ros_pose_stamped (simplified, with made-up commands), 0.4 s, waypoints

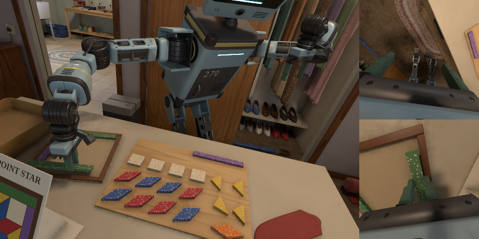R 271 -744 831, 0 0 -100, 85 -53 0, 23. L 407 148 1112, 0 0 -100, 0 -100 0, 110. Base. Camera 859 -741 1362, -69 49 -53, 52 85 11
right_pose: {position: {x: 0.2707, y: -0.7441, z: 0.8308}, orientation: {x: -0.875, y: -0.484, z: 0.000, w: 0.002}}
right_gripper: {position: 0.0229}
left_pose: {position: {x: 0.4066, y: 0.1485, z: 1.1124}, orientation: {x: 1.000, y: 0.000, z: 0.002, w: 0.002}}
left_gripper: {position: 0.1100}
base: {forward: 0.0000, left: 0.0000, turn_left: 0.000}

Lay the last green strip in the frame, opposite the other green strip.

right_pose: {position: {x: 0.2696, y: -0.7446, z: 0.8295}, orientation: {x: -0.875, y: -0.484, z: 0.002, w: 0.002}}
right_gripper: {position: 0.0204}
left_pose: {position: {x: 0.4064, y: 0.1488, z: 1.1117}, orientation: {x: 1.000, y: 0.000, z: 0.000, w: 0.000}}
